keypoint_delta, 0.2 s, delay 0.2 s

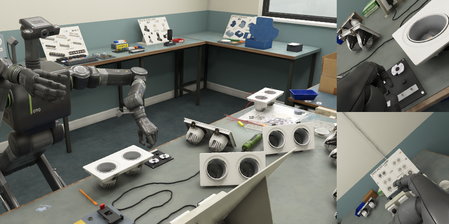R -338 331 1073, 95 21 22, 22 4 -98, 96, tips 15 -12 123, 21 106 124, 4 106 125, -13 107 122, -28 104 102. L -99 762 1454, 0 100 0, -70 0 72, 6, tips 17 -32 106, 18 -62 108, 7 -43 74, -9 -40 66, -22 -39 59. Base. Camera 1572, 0 37 93, 100 -1 0

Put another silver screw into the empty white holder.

R500500500501500500501500500 L500503500495501504501501498t500500500i500500500m500500500r500500500l500500500 B500500500
